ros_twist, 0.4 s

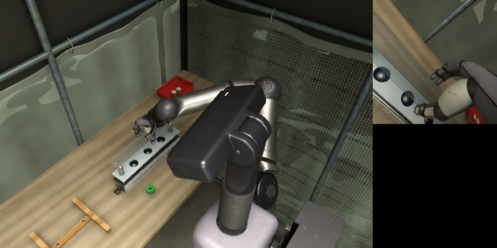R 491 -167 144, 0 0 -100, 100 -1 0, 50, tips 13 9 105, 19 71 105, 5 71 105, -9 36 47. Base. Camera -101 347 977, 44 -55 -71, -79 -62 -1

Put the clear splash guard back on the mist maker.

twist: {linear: {x: 0.000, y: 0.002, z: 0.000}, angular: {x: 0.00, y: 0.00, z: 0.00}}
gripper: {position: 0.035}
thumb: {thumb_x: 0.000, thumb_y: 0.000, thumb_z: 0.000}
index: {index_x: 0.000, index_y: 0.000, index_z: 0.000}
middle: {middle_x: 0.000, middle_y: 0.000, middle_z: 0.000}
ring: {ring_x: 0.000, ring_y: 0.000, ring_z: 0.000}
cmd_vel: {linear: {x: 0.000, y: 0.000}, angular: {z: 0.000}}
